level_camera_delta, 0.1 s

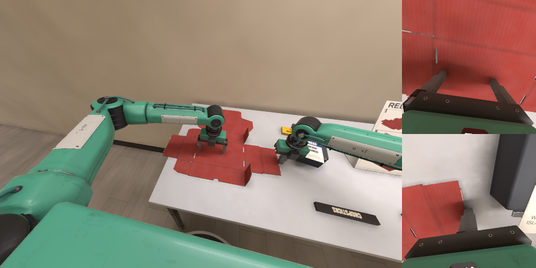R 373 537 347, -1 100 0, 98 1 -21, 0. L 53 537 416, 0 100 0, 98 0 -21, 108. Base. Camera 552, 0 72 70, 100 0 0

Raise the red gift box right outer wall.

R496488502500499501500 L500514500500500500501 B500500500
